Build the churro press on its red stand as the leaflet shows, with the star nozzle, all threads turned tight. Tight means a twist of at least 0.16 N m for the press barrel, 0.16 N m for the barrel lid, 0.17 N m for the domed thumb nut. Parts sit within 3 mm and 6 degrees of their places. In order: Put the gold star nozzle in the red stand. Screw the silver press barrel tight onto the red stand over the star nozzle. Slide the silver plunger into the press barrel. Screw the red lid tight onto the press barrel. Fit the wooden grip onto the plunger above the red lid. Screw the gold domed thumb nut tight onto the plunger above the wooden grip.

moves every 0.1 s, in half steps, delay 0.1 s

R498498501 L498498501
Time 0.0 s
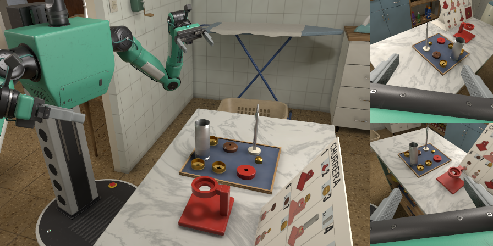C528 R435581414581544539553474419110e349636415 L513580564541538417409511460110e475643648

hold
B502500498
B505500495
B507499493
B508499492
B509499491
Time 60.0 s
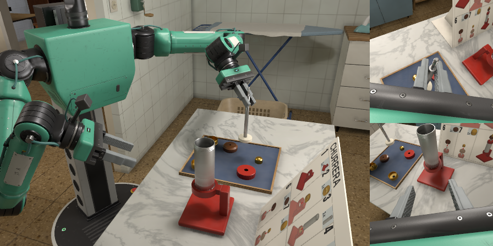C528 R467602403583553519523500403059e368644419 L546599467538562431413500451012e551582590

L433434433500516500500e510476411
L431438434500516500500
L431438433498514501500
L429442434498514501500
L431440433497514499500
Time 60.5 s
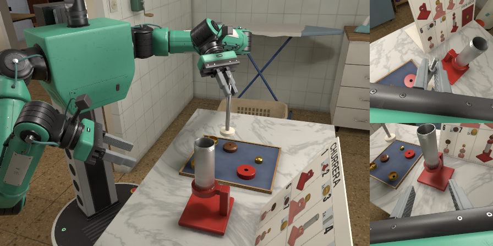C528 R466602403583553519523500403059e368644419 L528582449529562427407499463012e552576565

L430442431497516499500e485464411
L428442432499516498500
L429442434497514499500
L429442434497512499500
L431446434497510499500
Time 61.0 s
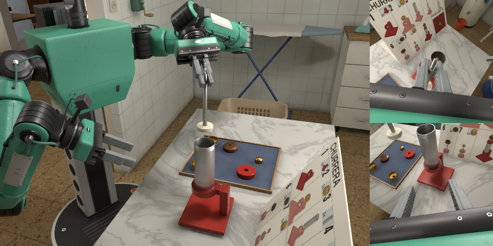C528 R466602402583553519523500403059e368644419 L509567430519561423403500476012e546566541

L443454444
L458466459
L476480481
hold
hold
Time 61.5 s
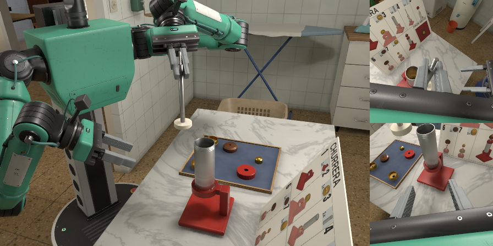C528 R466602402583553519523500403059e368644419 L497559418517560422402500479012e540561529

L502498504500502500500
hold
L499496503500500500500
L503498501
L521500489
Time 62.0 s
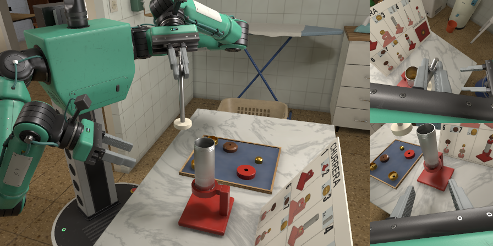C528 R466602402583553519523500403059e368644419 L498559418516560422402500480012e540561529

L541502474
L547506469
L542512473
L532516479
L522518486
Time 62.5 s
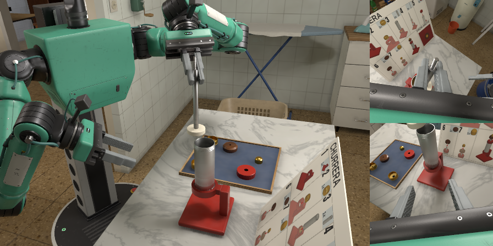C528 R466602402583553519523500403059e368644419 L508561411516560422402500480012e540564529

L512518493
L506518499
L502518504
L499516503
hold
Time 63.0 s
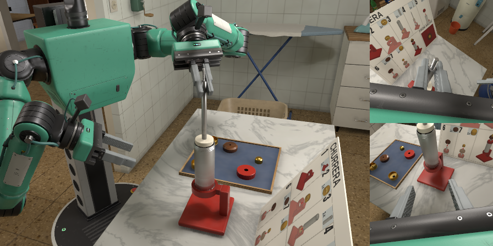C528 R466602402583553519523500403059e368644419 L511567409516560422402500480012e541568529

hold
hold
L499526503e503510505
L499552503
L498570501
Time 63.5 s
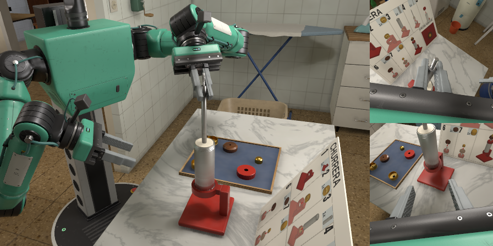C528 R466602403583553519523500403059e368645419 L511572409516560421402500480012e542570530

L498578501
L498584501
L500584500
L498576501
L498566501
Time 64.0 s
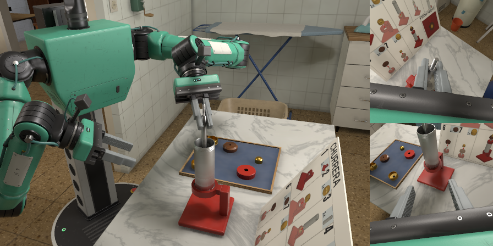C528 R466602403583553519523500403059e368645419 L511590409516560422402500480012e543579532

L498550501
L498536501
L498520501
L498516501501500502500
hold
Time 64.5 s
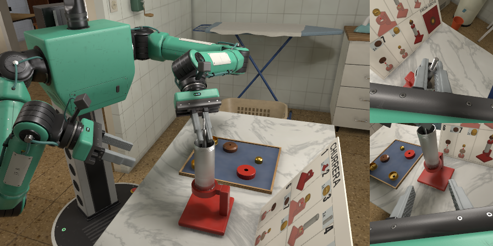C528 R466602403583553519523500403059e368645419 L511597409517559421402501480012e543584533

hold
L498508501
L498502501
L498500501
L498500501501500502530
hold
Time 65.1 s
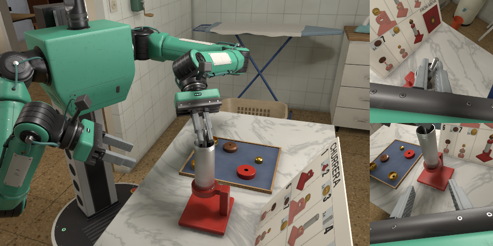C528 R466602402583553519523500403059e368645419 L511597409516560422402500480012e543584533

hold
hold
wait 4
L500498504
hold
hold
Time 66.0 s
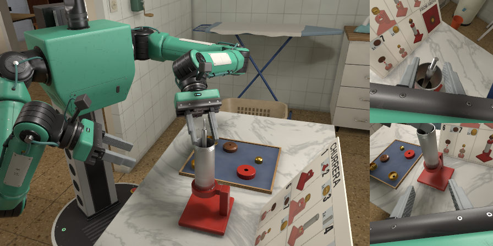C528 R466602402583553519523500403059e368645419 L511597409516560422402500480042e543584533

hold
L498488526
L499480550502498504500
L513490568508490511500
L527512576516484521508
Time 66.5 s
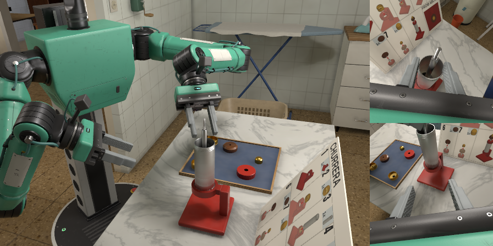C528 R466602403583553519523500403059e368645419 L512595418516563424403496477042e545583539

L543542577527474533500
L554562573534462543511e512512539
L559572564537456544500e507512526
L560576559538454539512
L559578557541452535500
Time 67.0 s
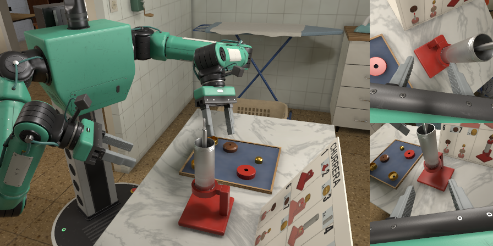C528 R466602403583553519523500403059e368645419 L526611436510586451422476442073e548587549

L558578555541448530509
L557580552541446526500
L554582551541446521500
L549584546538452516500
L544584540532460510500
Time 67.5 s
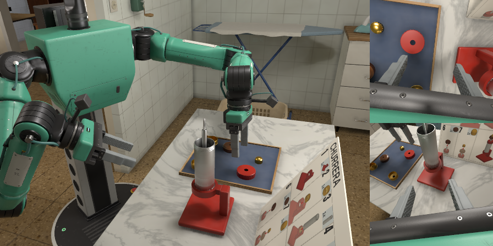C528 R466602403583553519523500403059e368645418 L541634450502599489465490407082e547592548

L531572529521474505500
L516554517510488502500
L506528508
hold
hold
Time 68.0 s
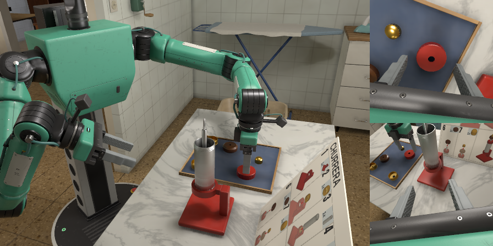C528 R466602403583553519523500403059e368645418 L546646454500600499477499403082e547596547

L498498501500500500500
L498500501
L496514502500498500500
L495526503
L496532502
L498530501
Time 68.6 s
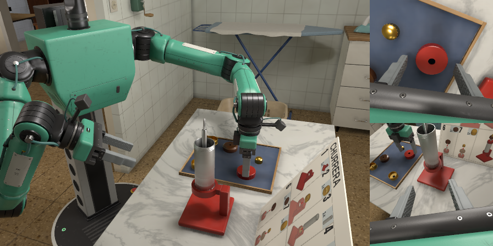C528 R466602403583553519523500403059e368645418 L546651454500600500478500402082e546598547

L499524503
L499518503500498500460
L498510501500500500460
L498502501500502500460
L499498503499502498490
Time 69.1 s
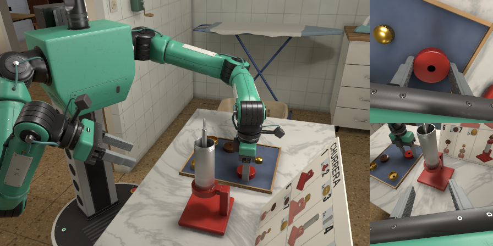C528 R466602403583553519523500403059e368645418 L546656454500600500478500402059e546600547

L499498503499500498490
L498498501500500500490
hold
hold
hold
L497470499
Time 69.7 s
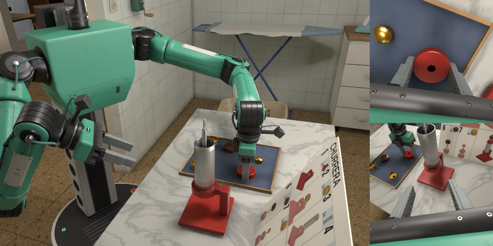C528 R466602403583553519523500403059e368645418 L545656454500600500478500402059e546600547

L495442496500496500500
L489416488500490500500
L479406482500482500500
L473404474500474500500
L471408470500468500500
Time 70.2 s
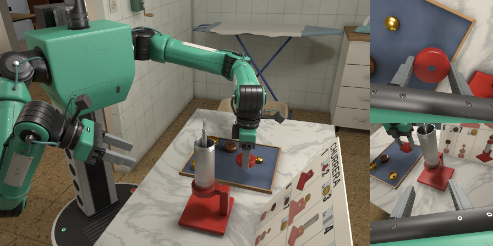C528 R466602403583553519523500403059e368645418 L543637450500600499488499401059e546592542

L472412468500466500500
L469416467500464500500
L466418466500464500500e484444452
L466418466500464500500e484426457
L468418465500464500500e478418455
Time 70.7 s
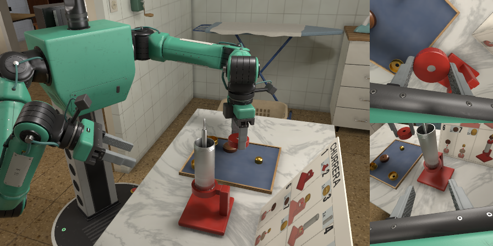C528 R466602402583553519523500403059e368645419 L534615441500600499521499402059e542578531

L465420464500466500500e473430453
L464420462500466500500e468432456
L464420462500466500500e463430456
L463422461500464500500e457438453
L463424461500464500500e452434451
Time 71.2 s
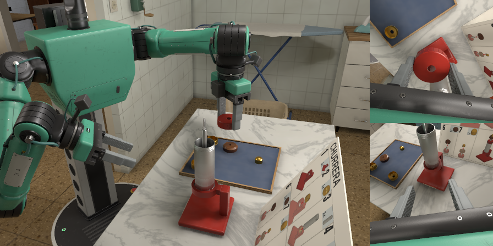C528 R466602402583553519523500403059e368645418 L525593430500600500552500414059e533558519

L460426458499464498500e445438452
L458426454499466498500
L452440448500472500500
L450456447498478501500
L463498463497486499500
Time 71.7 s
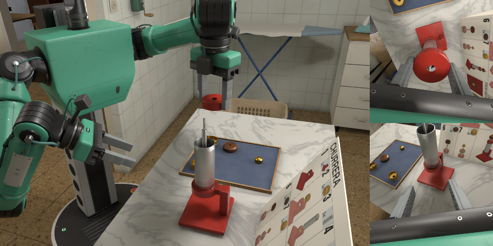C528 R466602402583553519523500403059e368645418 L515576418500600500574500432059e521547508

L483530484499492498500
L497530499
L501510502
hold
hold
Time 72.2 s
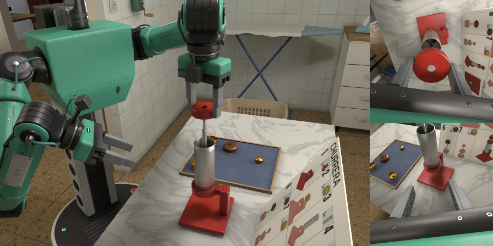C528 R467602402583553519523500403059e368645418 L510579413501600499579499438059e516548503

L498516505
L501534506
L503542505
L500538504
L498536505
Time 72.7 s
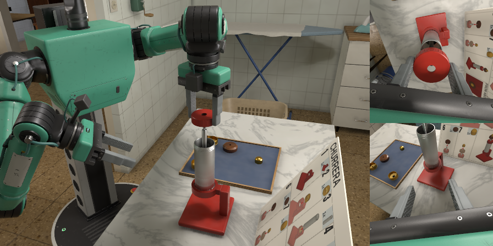C528 R466602402583553519523500403059e368645418 L510586413501600499578499438059e518552504

L500532504
L500530504
L499528503
L499526503
L500524504
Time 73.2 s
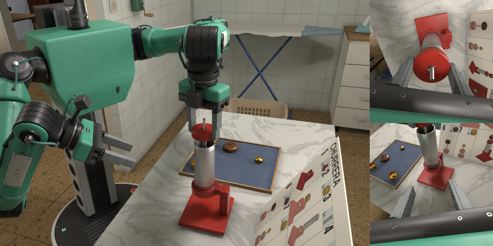C528 R466602402583553519523500403059e368645418 L510596413501600500578499438059e521556505

L500522504
L499518503
L499514503
L499510503
hold
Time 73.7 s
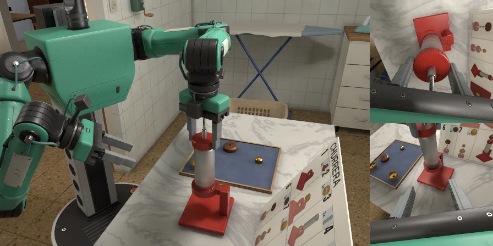C528 R466602402583553519523500403059e368645418 L510601413501600499578499438059e521559505

hold
L499502503501546502500
L499502503501590502500
L499502503500608500500
L499502503500610500500
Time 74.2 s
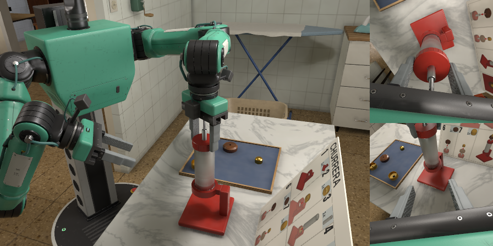C528 R466602402583553519523500403059e368645418 L510601413501600499546499411059e522560505

L499500503501610502500
L499500503501610502500
L499500503500610500500
L499500503500610500500
L499500503500610500500
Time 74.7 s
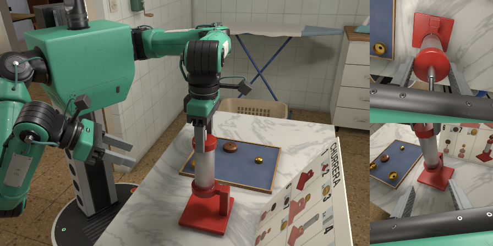C528 R466602402583553519523500403059e368645418 L510601413500600500448500415059e522561505

L499500503500610500500
L501500502500610500500
L498500501498610501500
L498500501498610501500
L498500501500610500500
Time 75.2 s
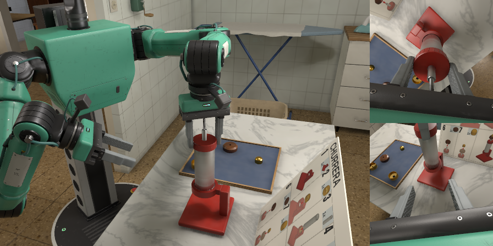C528 R466602403583553519523500403059e368645418 L510601413501600499400501500059e522562505

L498500501500608500500
L498500501498608501500
L498500501498610501500
L498500501500610500500
L498500501500610500500
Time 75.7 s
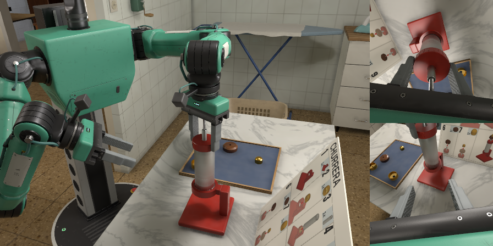C528 R466602402583553519523500403059e368645418 L510601413501600499447501585059e522562504

L496500502500610500500
L496500502500610500500
L496500502501610502500
L496500502501608502500
L496500502500608500500
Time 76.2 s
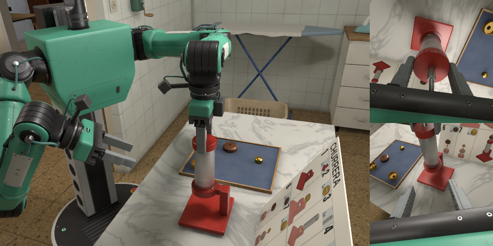C528 R466602402583553519523500403059e368645418 L510602413501600499536500593059e522563504

L496500502500610500500
L497500504500606500500
L497500504498576501500
L497500504500542500512
L497500504500518500500
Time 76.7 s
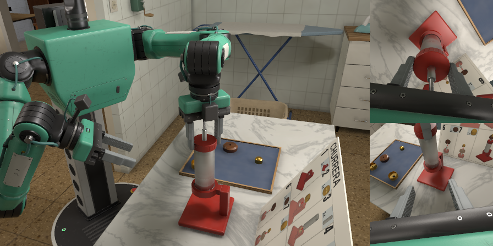C528 R466602402583553519523500403059e368645418 L510602413501600499597500525059e522563504

L499500503500496500500
L501498502498454501500
L499498503498412501500
L500498504500394500500
L500498504500392500500
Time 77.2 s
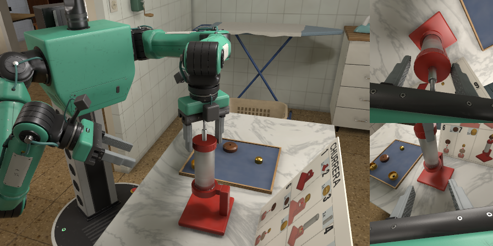C528 R466602402583553519523500403059e368645418 L510602413500600499580500560071e522563504

L499498503500390500500
L499498503500390500500
L500498504500390500500
L502498504500390500500
L502498504500390500500
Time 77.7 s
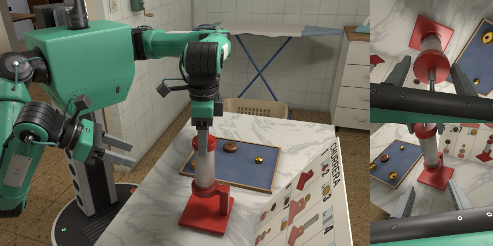C528 R466602402583553519523500403059e368645418 L510602413501600500490500600071e522563504

L499498503500392500500
L499498503500390500500
L499498503500390500500
L500498504500390500500
L500498504499392498500
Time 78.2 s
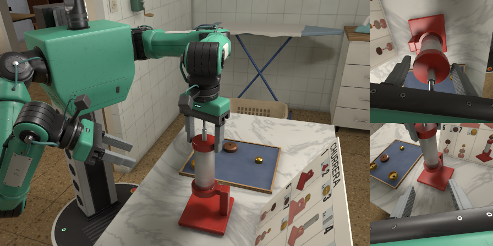C528 R466602402583553519523500403059e368645418 L510602413500600500410500544071e522562504

L500498504499390498500
L499496503500390500500
L499496503500392500500
L499498503500390500500
L500498504500390500500
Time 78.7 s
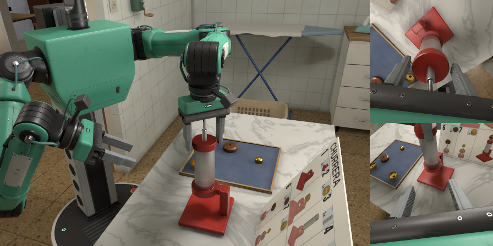C528 R466602402583553519523500403059e368645418 L510602413500600500416500446071e522561505

L500498504500392500500
L499498503500392500500
L499498503500392500500
L499498503500390500500
L500498504500390500500
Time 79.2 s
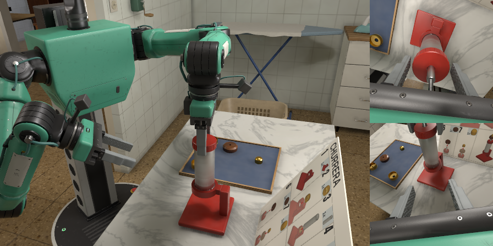C528 R466602402583553519523500403059e368645418 L510602413500600499502499400071e522560505

L500498504500390500500
L499498503500398500460
L499498503500436500460
L500498504500476500460
L500498504500494500490
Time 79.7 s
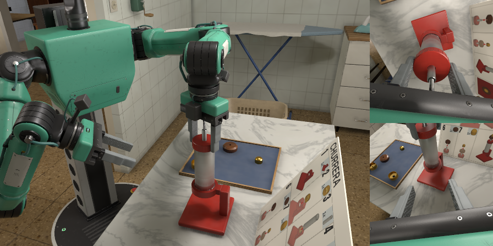C528 R466602402583553519523500403059e368645418 L510602413500600499573499432059e522559505

L500498504500500500490
L500498504500500500490
hold
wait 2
L500498504500546500500
L500500504500592500500
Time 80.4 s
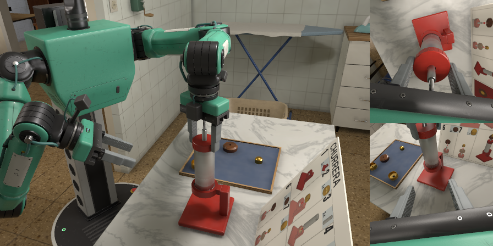C528 R466602402583553519523500403059e368645418 L510602413500600499572499430058e522559505

L500500504500608500500
L500500504500608500500
L501500502500608500500
L501500502500610500500
L501500502500610500500
